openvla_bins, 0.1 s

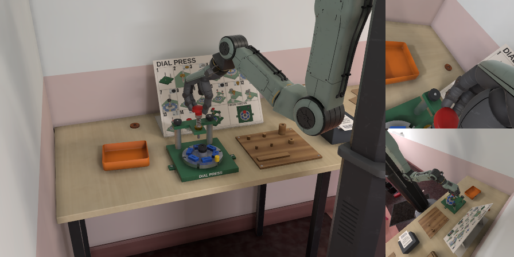R 20 -72 1432, 0 88 47, -72 -32 61, 34, tips 18 30 148, 31 82 150, 8 82 149, -13 51 67. Base. Camera 1588, -1 -88 -47

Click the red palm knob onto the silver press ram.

128 128 128 128 128 128 42 128 128 128 128 128 128 128 128 128 128 128 128 128 128 128
